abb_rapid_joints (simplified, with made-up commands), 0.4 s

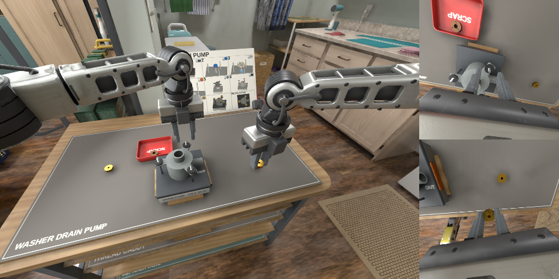R joints 103 53 -107 119 -86 80 -127, 380 -200 123, 0 0 -100, 21 -98 0, 23. L joints 93 7 -91 69 -87 90 -114, 500 -7 146, 0 0 -100, 7 -100 0, 34. Torso joints 366. Base. Camera 122 -15 465, 73 -13 -67, -18 -98 0
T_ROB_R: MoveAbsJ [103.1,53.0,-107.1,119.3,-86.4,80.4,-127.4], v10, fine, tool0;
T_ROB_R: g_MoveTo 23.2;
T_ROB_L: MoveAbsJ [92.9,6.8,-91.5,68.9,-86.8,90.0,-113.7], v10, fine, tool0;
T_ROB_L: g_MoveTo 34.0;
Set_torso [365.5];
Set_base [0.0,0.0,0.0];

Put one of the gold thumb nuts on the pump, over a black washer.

T_ROB_R: MoveAbsJ [104.4,36.5,-100.9,112.8,-80.3,83.6,-140.6], v300, fine, tool0;
T_ROB_R: g_MoveTo 0.0;
T_ROB_L: MoveAbsJ [94.0,17.3,-90.9,75.7,-86.3,91.4,-117.2], v200, fine, tool0;
Set_base [-0.2,0.0,0.0];
